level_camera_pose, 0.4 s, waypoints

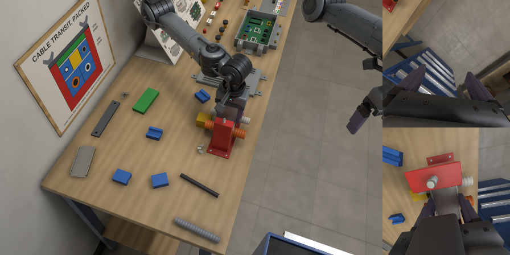R 127 795 616, 0 100 0, 94 0 -34, 58. L 459 617 453, 0 100 0, 96 0 27, 94. Base. Camera 894, 0 81 58, 100 0 0
R532699404500600500594500466058 L615654363500600500596500527094 B500500500

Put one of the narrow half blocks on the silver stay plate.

R532697404500600499594500466070
